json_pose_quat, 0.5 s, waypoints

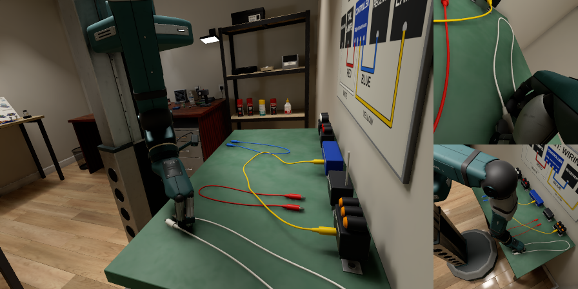R 403 -248 -5, -3 -7 -100, 85 -53 1, 7, tips 18 31 106, 18 63 107, 6 43 75. Base. Camera 716 -506 298, -58 75 -33, 81 57 -12
{"arm": {"position": [0.403, -0.248, -0.005], "rotation": [0.024, 0.874, 0.485, -0.029], "gripper": 0.007, "thumb": [0.018, 0.031, 0.106], "index": [0.018, 0.063, 0.107], "middle": [0.006, 0.043, 0.075]}, "base": [0.000, 0.000, 0.000]}

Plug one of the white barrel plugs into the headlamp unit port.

{"arm": {"position": [0.409, -0.255, -0.006], "rotation": [0.135, 0.743, 0.640, -0.146], "gripper": 0.009, "thumb": [0.017, 0.030, 0.107], "index": [0.017, 0.065, 0.109], "middle": [0.006, 0.044, 0.075]}}
